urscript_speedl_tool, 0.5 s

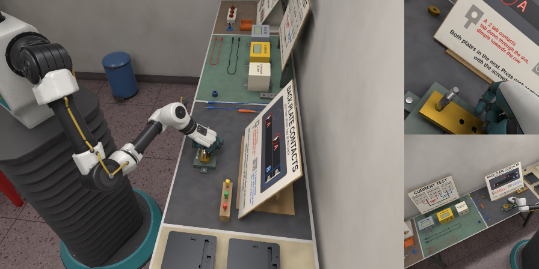R -23 851 764, 0 100 5, 99 1 -15, 28, tips 16 17 107, 16 77 107, 6 43 72, -10 41 61, -22 40 57. Base. Camera 877, -4 71 70, 100 5 0

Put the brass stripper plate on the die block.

speedl(in_tool([0.001, -0.001, -0.044, 0.00, 0.00, 0.00]), a=5)
rq_move(179)
set_thumb([0.000, 0.000, 0.000])
set_index([0.000, 0.000, 0.000])
set_middle([0.000, 0.001, 0.002])
set_ring([0.000, -0.001, 0.009])
set_little([0.001, -0.001, 0.005])
set_base([0.000, 0.000, 0.000])
